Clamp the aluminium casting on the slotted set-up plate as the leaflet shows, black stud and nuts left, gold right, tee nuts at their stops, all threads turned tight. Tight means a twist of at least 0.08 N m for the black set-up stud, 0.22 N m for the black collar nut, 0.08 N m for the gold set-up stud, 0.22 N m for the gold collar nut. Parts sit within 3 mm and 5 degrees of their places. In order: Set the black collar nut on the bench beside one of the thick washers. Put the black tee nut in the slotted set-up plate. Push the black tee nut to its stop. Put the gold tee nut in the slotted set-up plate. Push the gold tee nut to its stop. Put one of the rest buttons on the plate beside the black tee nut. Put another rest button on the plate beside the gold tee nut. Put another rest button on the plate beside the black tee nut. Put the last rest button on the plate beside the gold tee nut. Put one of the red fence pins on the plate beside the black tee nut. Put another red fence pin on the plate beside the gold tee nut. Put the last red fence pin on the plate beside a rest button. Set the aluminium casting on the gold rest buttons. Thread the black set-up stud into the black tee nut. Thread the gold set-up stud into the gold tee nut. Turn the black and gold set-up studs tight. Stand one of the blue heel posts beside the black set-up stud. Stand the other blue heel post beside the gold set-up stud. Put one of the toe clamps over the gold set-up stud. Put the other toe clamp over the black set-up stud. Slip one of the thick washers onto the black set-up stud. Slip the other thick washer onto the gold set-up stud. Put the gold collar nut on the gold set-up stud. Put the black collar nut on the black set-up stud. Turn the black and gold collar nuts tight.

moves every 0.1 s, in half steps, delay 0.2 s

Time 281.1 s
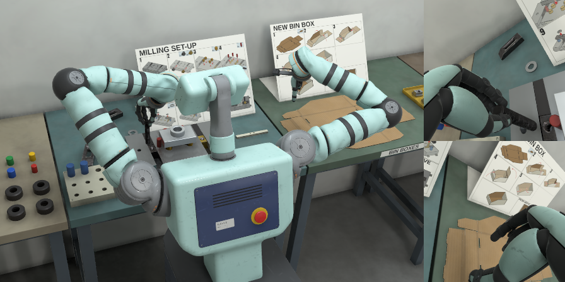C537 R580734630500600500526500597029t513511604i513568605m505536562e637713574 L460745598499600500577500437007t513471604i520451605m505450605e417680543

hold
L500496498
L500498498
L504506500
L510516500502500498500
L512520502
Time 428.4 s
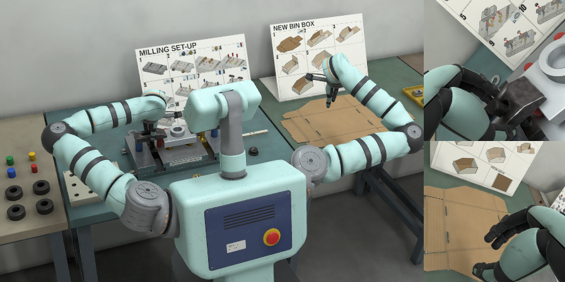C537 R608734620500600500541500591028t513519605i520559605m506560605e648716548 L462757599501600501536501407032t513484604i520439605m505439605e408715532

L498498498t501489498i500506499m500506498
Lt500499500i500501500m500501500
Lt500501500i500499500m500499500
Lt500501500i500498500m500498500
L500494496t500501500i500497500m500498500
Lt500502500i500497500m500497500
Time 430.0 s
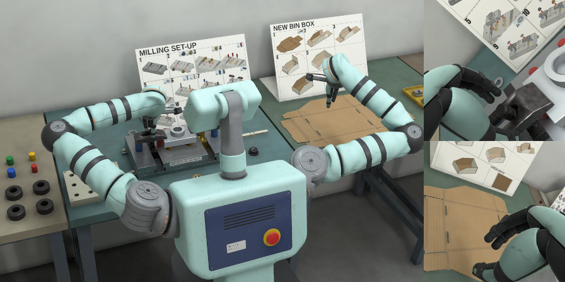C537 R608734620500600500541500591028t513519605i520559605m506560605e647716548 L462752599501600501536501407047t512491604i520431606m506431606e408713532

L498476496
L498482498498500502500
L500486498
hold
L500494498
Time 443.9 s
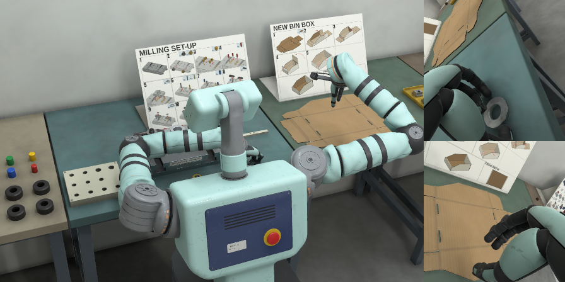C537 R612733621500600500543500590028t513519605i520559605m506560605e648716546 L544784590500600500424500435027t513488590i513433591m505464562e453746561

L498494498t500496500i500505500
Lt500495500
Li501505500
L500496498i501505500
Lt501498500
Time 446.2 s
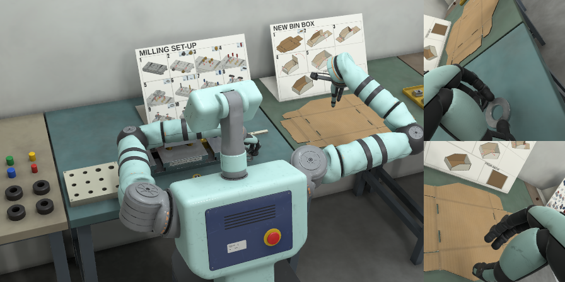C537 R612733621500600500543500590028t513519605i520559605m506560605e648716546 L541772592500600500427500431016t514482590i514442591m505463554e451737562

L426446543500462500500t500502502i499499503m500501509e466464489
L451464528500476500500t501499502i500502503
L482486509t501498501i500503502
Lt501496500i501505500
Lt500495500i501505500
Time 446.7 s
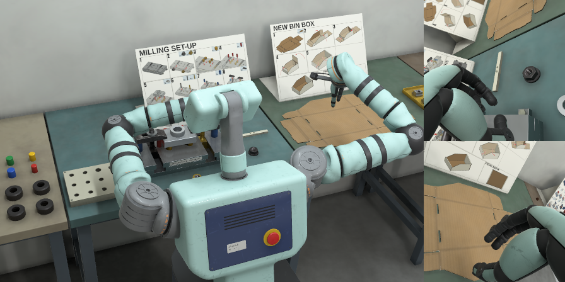C537 R612733621500600500543500590028t513519605i520559605m506560605e648716546 L525758602501600500449500414008t514477590i515448592m505464560e442727560

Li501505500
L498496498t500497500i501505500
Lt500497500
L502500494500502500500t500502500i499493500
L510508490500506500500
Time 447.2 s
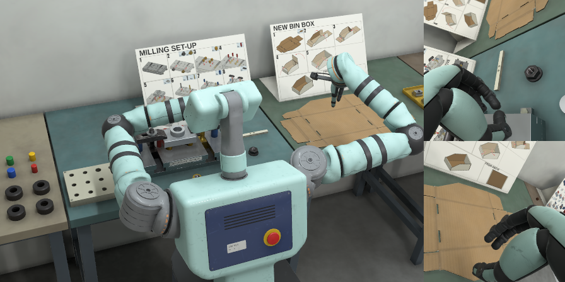C537 R612733621500600500543500590028t513519605i520559605m506560605e648716546 L525758602501600500449500414000t515471591i516456592m505464562e442727560

L519518483500514500500t500501500i499494500
L531532473500522500500t500505500i499493499
L539544466500528500500t499510500i498489499
L541546464502530500500t499515501i498484500
L537542469502528500500t498512501
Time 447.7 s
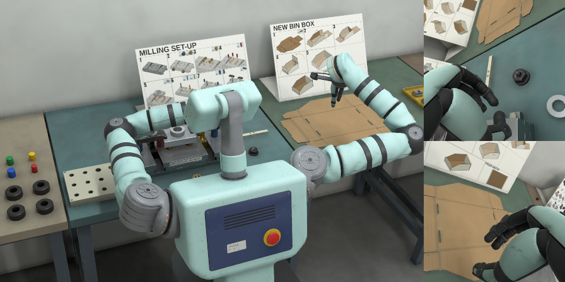C537 R612733621500600500543500590028t513519605i520559605m506560605e648716546 L529763599500600500440500420004t515473591i515449592m505464562e444731560

L527528475500520500500t498508500
L515516483500512500500
L506506492t499502499
L502500496
Lt501500499
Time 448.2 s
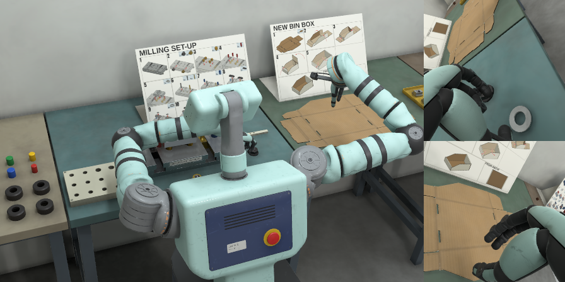C537 R612733621500600500543500590028t513519605i520559605m506560605e648716546 L538773592500600500425500434027t512488591i513433592m505464562e448739561

hold
hold
L500508496500502500500
L500522496
L498534498
L498538498
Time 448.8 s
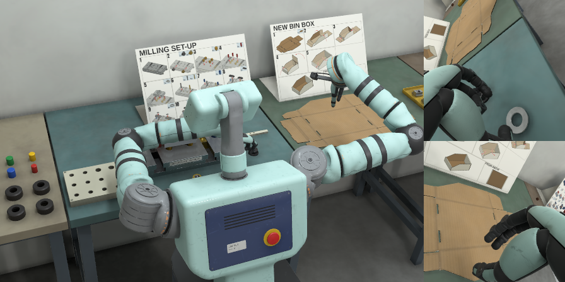C537 R612733621500600500543500590028t513519605i520559605m506560605e648716546 L538774592500600500424500435027t513489590i513433592m505464562e448740561

L500534498
L500526498
L498514498
hold
hold
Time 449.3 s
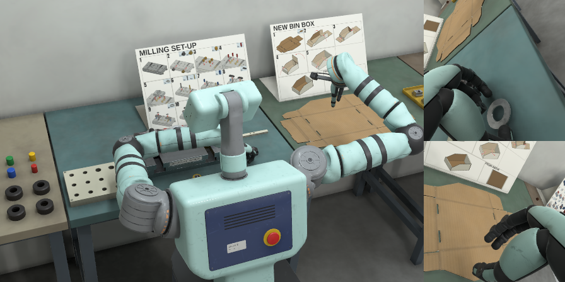C537 R612733621500600500543500590028t513519605i520559605m506560605e648716546 L538784592500600500424500435027t513489590i513433592m505464562e448747561

Li499499500
hold
L498496498
L498492498t500498500i500502500
Lt500496500i500505500
Lt500496500
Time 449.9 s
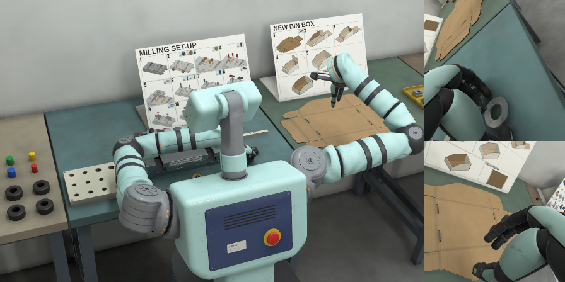C537 R612734621500600500543500590028t513519605i520559605m506560605e648716546 L538784592500600500424500435027t513488590i513432591m505464562e448747560

Lt501496500i501505500
Li501505500
Li500505500
Lt500499500i500505500
Lt500499500i500500501
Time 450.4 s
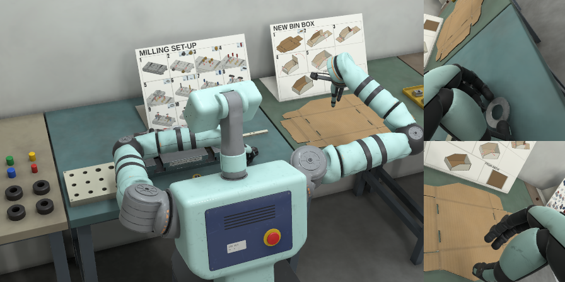C537 R612733621500600500543500590028t513519605i520559605m506560605e648716546 L538784592500600500424500435019t514483590i514440591m505464562e448747560

Lt499500499i500501499
Lt500497499i501504498m500500498
Lt500495499i501506498m500500497
Li501506498
Lt500494499i501508498m500500497
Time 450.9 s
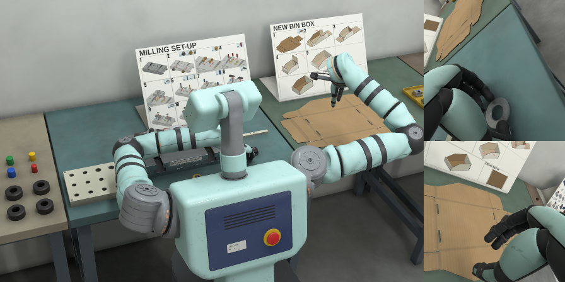C537 R612733621500600500543500590028t513519605i520559605m506560605e648716546 L538784592500600500424500435018t514483590i514441591m505464561e448747560

Lt500494498m500500497
hold
L500496498m500500497
L500484496
L500470496
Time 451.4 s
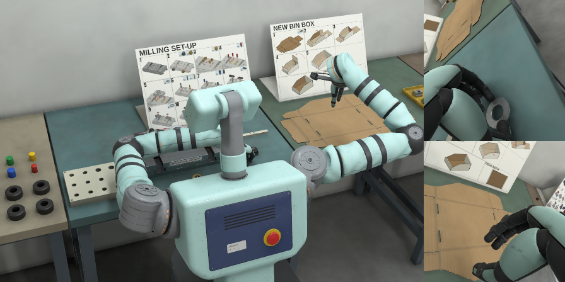C537 R612733621500600500543500590028t513519605i520559605m506560605e648716546 L538784592500600500424500435018t514483591i514441592m505464557e448747561

L498462498i501508497m500500498
L498456498
L494452500500498498500
L488448506500494498500m500499499
L475444515500486500500
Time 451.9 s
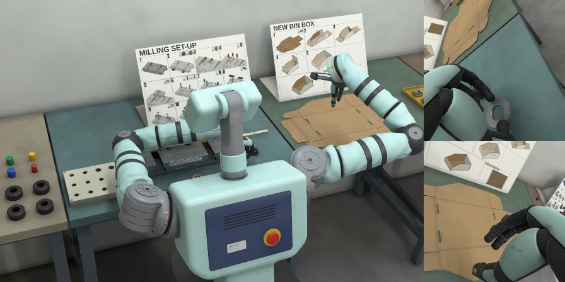C537 R612733621500600500543500590028t513519605i520559605m506560605e648716546 L538775592500600500424500435018t514483591i514441592m505463554e448742561

L463442521500478500500
L451444528500472500500
L441446536500466500500
L432448543500460500500
L428448545500458500500
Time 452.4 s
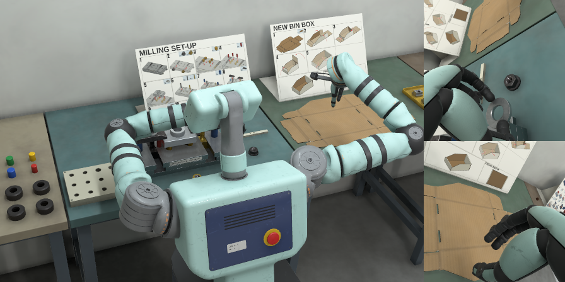C537 R612733621500600500543500590028t513519605i520559605m506560605e648716546 L529761598501600500438500422018t514483591i514441592m505463553e443731560

L430450545500460502500
L436456543500462502500
L443464536500466500500e488480490
L451476528500472500500e492490494
L469496517502480502500
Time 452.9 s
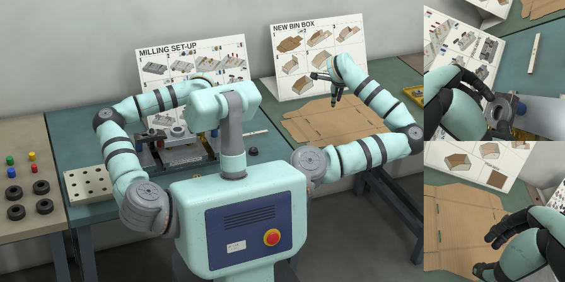C537 R612733621500600500543500590028t513519605i520559605m506560605e648716546 L510749611501600499471500404018t514483591i514441592m505463553e437719557

L484514509502490502500
L492514502
L496506498500498500500
hold
hold
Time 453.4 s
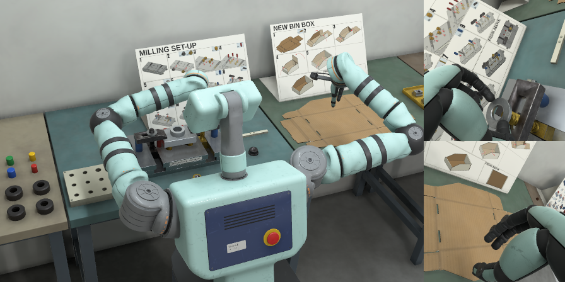C537 R612733621500600500543500590028t513519605i520559605m506560605e648716546 L504750615500600500483500402018t514483591i514441592m505463553e435718556

L500506496502500496500
L500516498502500494500
L498516498
L498514498
L500514496
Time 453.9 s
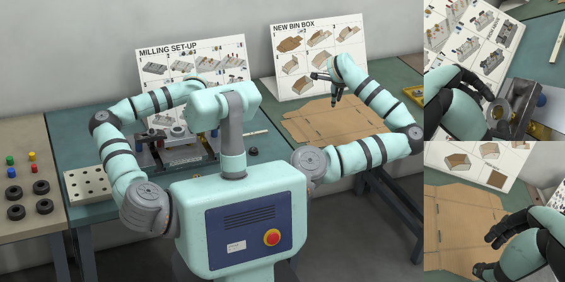C537 R612733621500600500543500590028t513519605i520559605m506560605e648716546 L504753615503600500483501401018t514483591i514441592m505463553e434720555

L500514496
hold
hold
hold
Lt500497499i501504498
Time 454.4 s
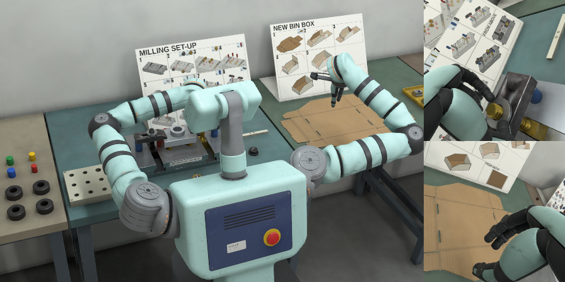C537 R612733621500600500543500590028t513519605i520559605m506560605e648716546 L504756615503600500483501401018t514483591i514441592m505463553e433723556

Lt501500500i500501500
Lt500501500i500499500
Lt500502500i500498500
Lt499503500i499496500
Lt497507500i499491499m500501504
Lm500501506
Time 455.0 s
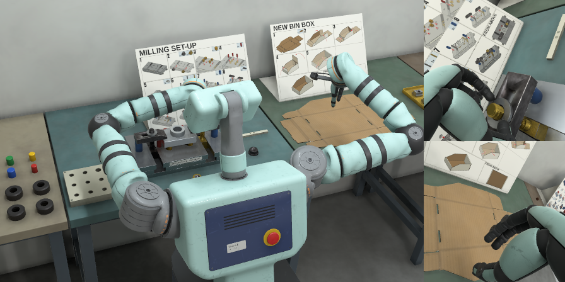C537 R612733621500600500543500590028t513519605i520559605m506560605e648716546 L504756615503600500483501401020t514484591i514440592m505463553e433723556

Lm500501507
Lt501501500m500500505
Lm500500504
L500492498
L498478498
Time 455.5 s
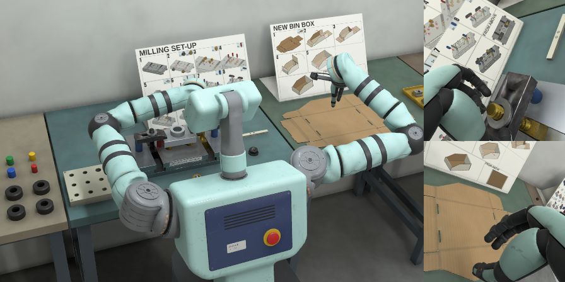C537 R612733621500600500543500590028t513519605i520559605m506560605e648716546 L504756615503600500483501401030t512490591i513431591m505464561e433723556

L498468496
L500466496
L500468498
L498468498
L498472496500502502500
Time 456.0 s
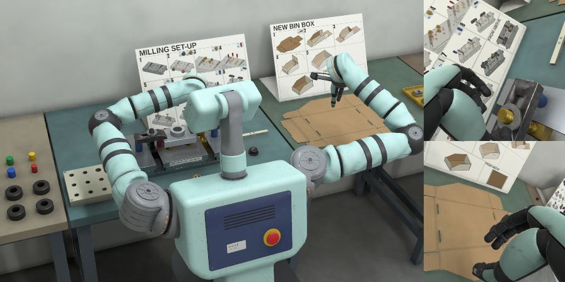C537 R612733621500600500543500590028t513519605i520559605m506560605e648716546 L504750615503600500483501401030t513490591i513431591m505464562e434720555

L500478496500502504500
L500486498500500504500
L500492498
hold
hold
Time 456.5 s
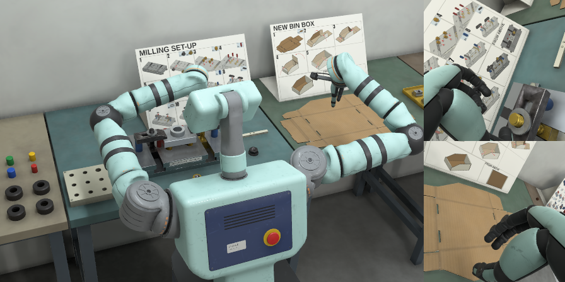C537 R612733621500600500543500590028t513519605i520559605m506560605e648716546 L504745615500600500483500402030t513490591i513431591m505464562e435716555

hold
Lt501501502i500498504m500500503
Lt501506509i502491511m499496519
Lt503514512i504485513m499476537
Lt499517509i505485508m500456537
Lt500513504i505493503m501455523
Lt499508501i504497501m501467507
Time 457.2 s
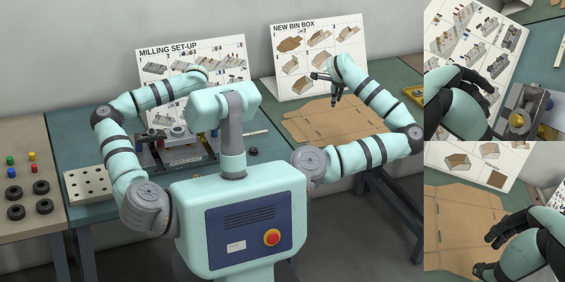C537 R612733621500600500543500590028t513519605i520559605m506560605e648716546 L504745615500600500483500401051t515499602i515417604m504453591e436716555

Lt499504500i502498500m501483501
hold
hold
L497498478500502500500m500500499
L494502454500506500500t500493501i500504501m500503499
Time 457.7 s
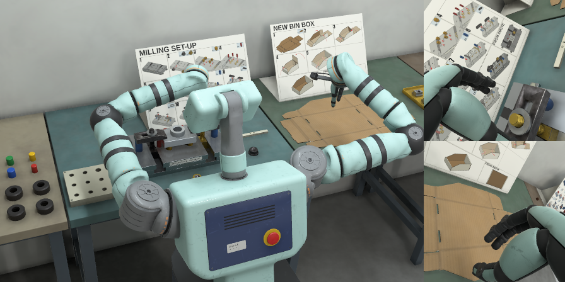C537 R612733621500600500543500590028t513519605i520559605m506560605e648716546 L504745615500600500483500401080t513511603i520411604m505410606e436716555

L493506426500512500500t500487501i500510501m500508499
L490508406500516500500t500484501i500513501m500512500
L490510394500518500500t500487500i500511500m500513500
L490512390498520500500t500489500i500510499m500513500
L490522396498518500500i500509500m500511500
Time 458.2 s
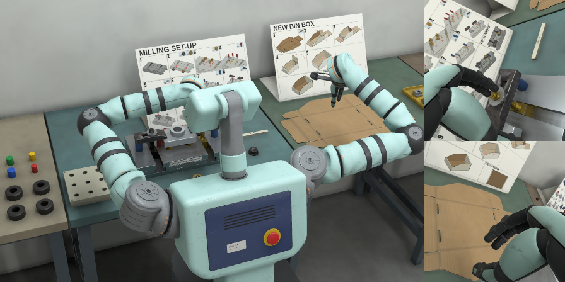C537 R612733621500600500543500590028t513519605i520559605m506560605e648716546 L503747598500600501473501404063t513497604i520423606m505420605e428715551

L492538406498516500500t500493500i500501500m500502500e467524479
L493564432498512500500t500490499i500502500m500502500e478544491
L497582462498506500500t499500500e486562503
L499570482t500498500i500504500m500504500
L500546494t500504500i501502500m500503500
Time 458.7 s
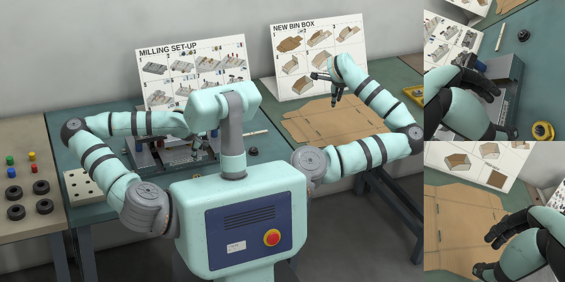C537 R612733621500600500543500590028t513519605i520559605m506560605e648716546 L501759575500600501460501408040t513484604i520431605m505430605e417719544

L498522496t500503500
L500508496
hold
hold
L498498498
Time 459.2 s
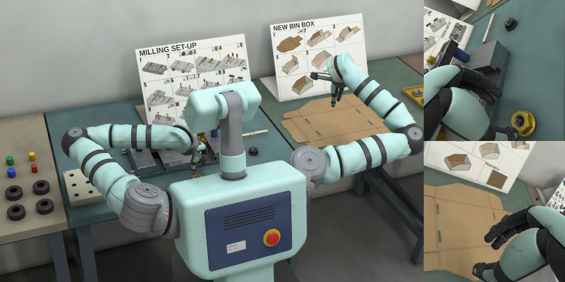C537 R612733621500600500543500590028t513519605i520559605m506560605e648716546 L501769574500600501460501408041t513488604i520433605m505434605e417728545

hold
hold
L500508498500502500500
L498522498
L498532498
L498538498498500500500
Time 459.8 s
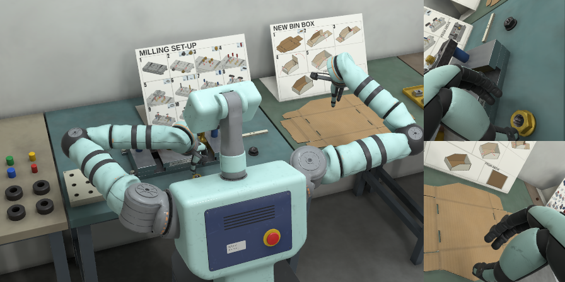C537 R612733621500600500543500590028t513519605i520559605m506560605e648716546 L501770574500600500459500409041t512488604i520433605m505434605e416729545

L500534498
L500526496
L500514496
hold
hold
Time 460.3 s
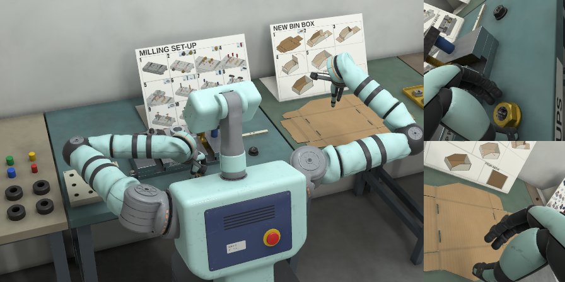C537 R612733621500600500543500590028t513519605i520559605m506560605e648716546 L501780574500600499459499409041t512488604i520433605m505434605e416737545

Lt500497500i500503500m500503500
Lt500495500i500505500m500505500
Lm500505500
Lt500496500i500505500m500505500
Lt500496500i500505500m500505500
Li500505500m500505500
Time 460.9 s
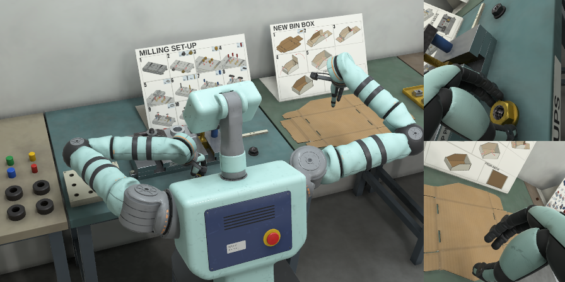C537 R612733621500600500543500590028t513519605i520559605m506560605e648716546 L501780574500600499459499409033t513484604i520438605m505438605e416737545

Lt500496500i500505500m500505500
Lt500496500i500505500m500499500
Lt500501500i500505500m500499500
L498498498t500497499i499502499m500502499
Lt501491498i499504498m500506498
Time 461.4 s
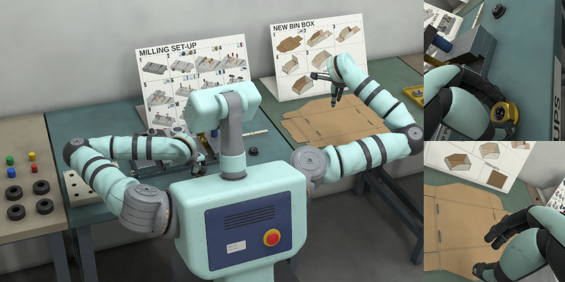C537 R612733621500600500543500590028t513519605i520559605m506560605e648716546 L501780574500600499459500409025t513481605i521444606m505442605e416737545

Lt502483496i498506498m500508498
Lt502483496i499507498m500508498
hold
Li499507498m499509497
hold
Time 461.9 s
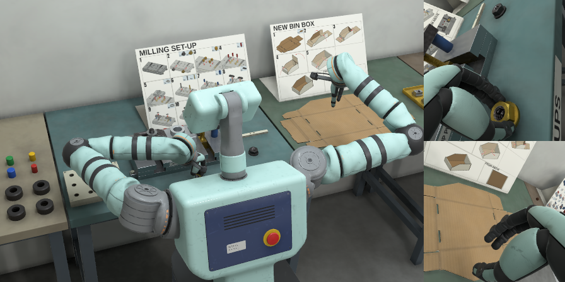C537 R612733621500600500543500590028t513519605i520559605m506560605e648716546 L501780574500600499459500409023t513480604i520445605m506443605e416737545

hold
L500480498
L500456502500498500500
L501432518502488500500
L501418534500474500500
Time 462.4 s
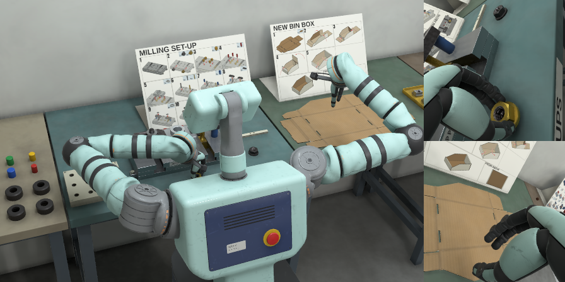C537 R612733621500600500543500590028t513519605i520559605m506560605e648716546 L501777574500600499459499409023t513480604i520445605m505444605e416736545

L504418554500462500500
L507428570500452500500
L507436580500444502500
L505438584502442502500
L505438584502442500500
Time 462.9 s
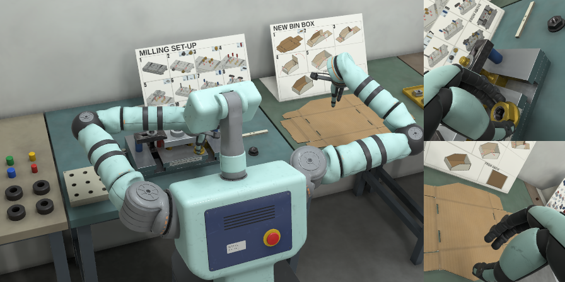C537 R612733621500600500543500590028t513519605i520559605m506560605e648716546 L502758588500600499491499400022t513480604i520445605m505444605e424717549

L505442582502442500500e581456521
L505454572502450500500
L504470558502460500500
L499494538502472502500
L499512520502484502500
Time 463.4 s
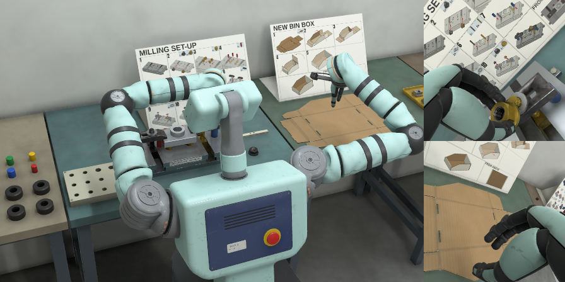C537 R612734621500600500543500590028t513519605i520559605m506560605e648716546 L504744610501600498541498409022t513480604i520445605m505444605e444702554

L498514506
L498506500502498500500
hold
hold
L500504498502500500500
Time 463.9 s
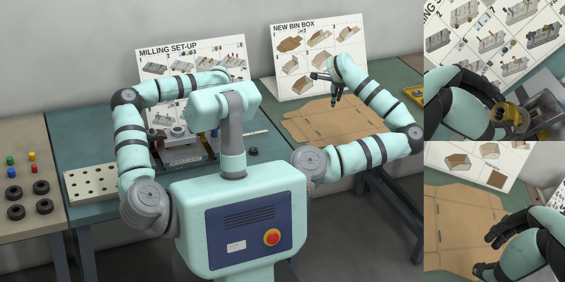C537 R612733621500600500543500590028t513519605i520559605m506560605e648716546 L504746615500600499551499414022t513480604i520445605m505444605e451701556

L500512500
L500512500
L500510498500504500500
L500504496500522500500
L500502496500544500500
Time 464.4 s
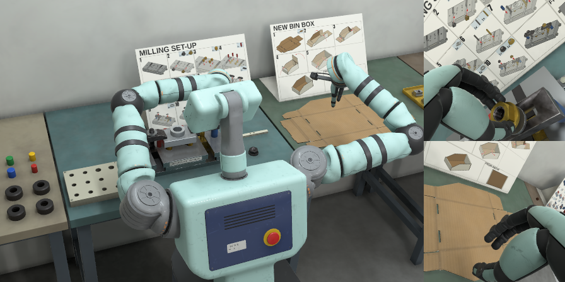C537 R612733621500600500543500590028t513519605i520559605m506560605e648716546 L504749615500600500550500414023t512480604i520445605m505444605e451703556

L500502496500570500500t500484496m500509496
L500502496500590500500
L500502496500598498500
L500502498500600498500
L498502498500602500500
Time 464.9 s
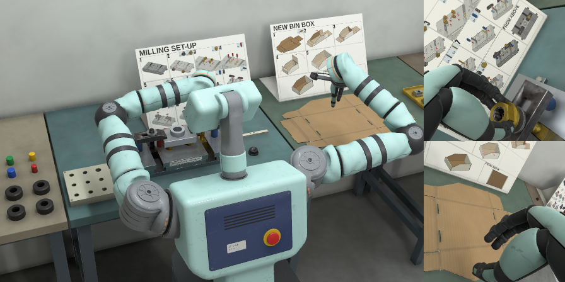C537 R612733621500600500543500590028t513519605i520559605m506560605e648716546 L504749615499600500494500400022t512480604i520445605m505443605e439713556

L498502498500602500500
L498502498500600500500e514560511
L498502498500600498500
L498502498500602498500
L498502496500598498500
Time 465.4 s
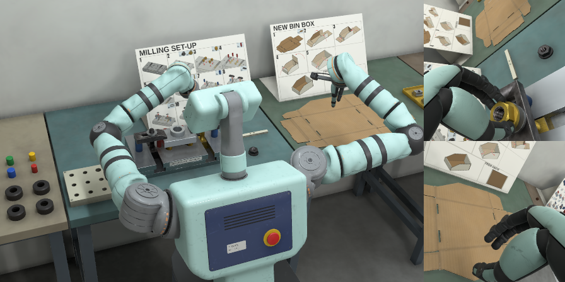C537 R612733621500600500543500590028t513519605i520559605m506560605e648716546 L504749615499600500416500446022t512480604i520445605m505443605e434731556

L498502496500580500500
L498502498502558500500
L498502498502532500500
L498502498500512500500
hold
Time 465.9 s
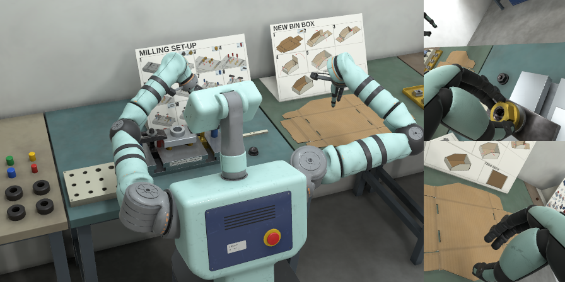C537 R612733621500600500543500590028t513519605i520559605m506560605e648716546 L504749614500600500401500515022t512480604i520445605m505443605e447732562

hold
L498498498
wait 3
L498496496
hold
Li500506499m500510496
hold
Lt500485496
Lt500493498i499503499m500505498
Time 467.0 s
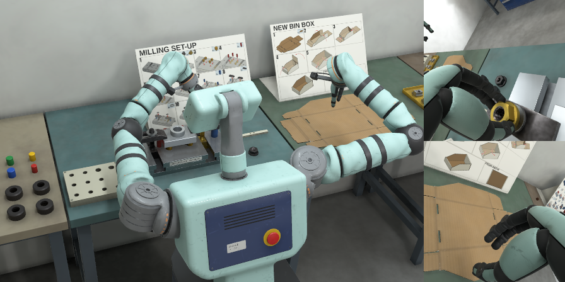C537 R612733621500600500543500590028t513519605i520559605m506560605e648716546 L504749614500600500401500517023t512480604i520445605m505443605e448731562

Lt500501500i499500500m499500500
Lt500501500i499499500m500499500
Lt500502500i500498500m500498500
L500498498t500502500i500498500m500497500
Lt500503500i500497500m500496500
Lt500507500i500491500m500492500
Lt500505500
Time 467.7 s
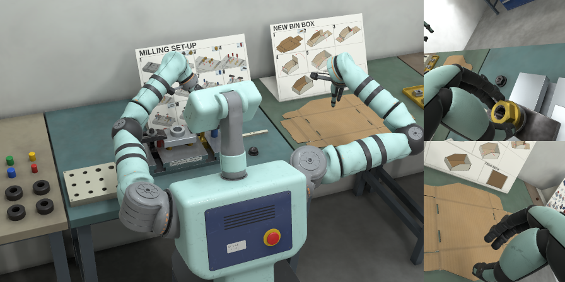C537 R612733621500600500543500590028t513519605i520559605m506560605e648716546 L504749615500600500401500517028t512482604i520442606m505441605e448731562

hold
hold
Lt501501500
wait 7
L498488496
L498472496
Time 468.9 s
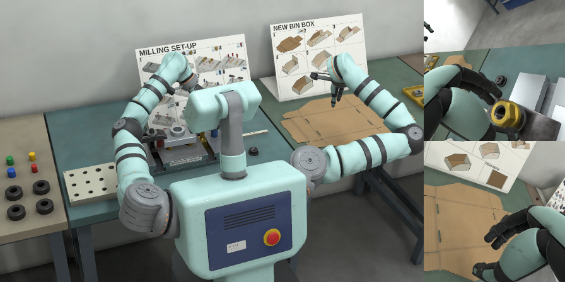C537 R612733621500600500543500590028t513519605i520559605m506560605e648716546 L504749615500600500401500517042t513488604i520434606m505433605e449731562

L500456494500498500500
L504446490500496500500
L509464478500488500500
L519498461500478500500
L528526445500466500500
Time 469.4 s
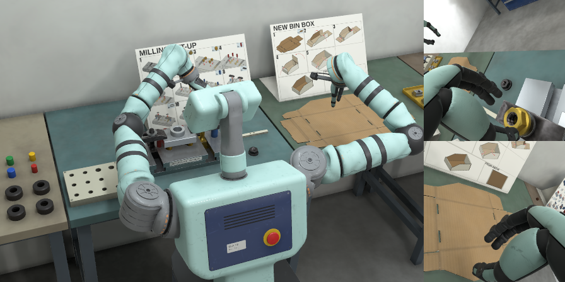C537 R612733621500600500543500590028t513519605i520559605m506560605e648716546 L505741614500600500401500515042t513488604i520433606m505433605e450725562

L535540433500458498500
L534540435500462498500
L526528449498472498500
L517516469498484498500
hold
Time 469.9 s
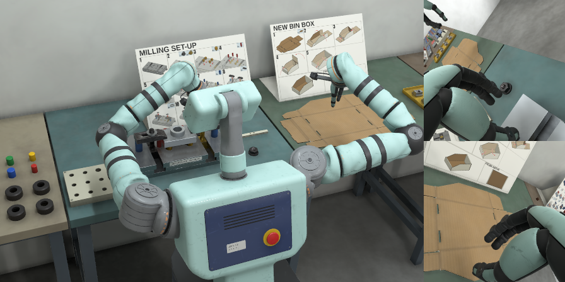C537 R612733621500600500543500590028t513519605i520559605m506560605e648716546 L512747600500600501401500485042t513488604i520433606m505433605e437733558

L500500496
L498498496500500500500
hold
hold
B500495500
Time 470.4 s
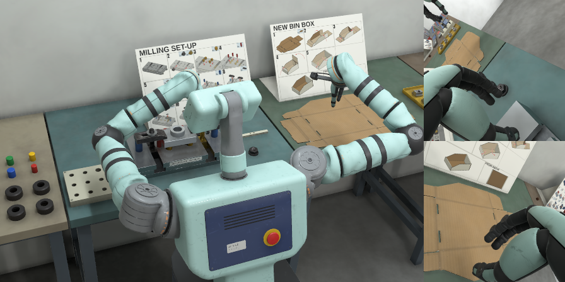C537 R612733621500600500543500590028t513519605i520559605m506560605e648716546 L515750597501600500403500478042t513488604i520433606m505433605e435734557

B501482499
B503467499
L512498504 B504458498
B503459498
B502470499
